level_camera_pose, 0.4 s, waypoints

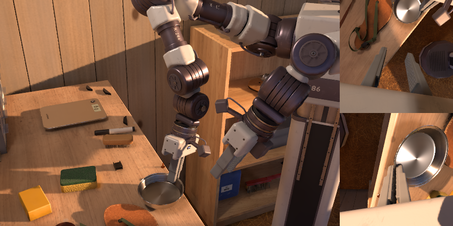R 9 644 777, -21 95 -24, -53 -32 -79, 4. L 112 490 629, -43 90 12, 66 22 72, 40. Camera 1543, 0 48 88, 100 0 0
R502661444479595476447468421004 L528622407457590512566522572040

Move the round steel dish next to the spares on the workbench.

R502661444479595476447468421022 L524625409454588513558519579036
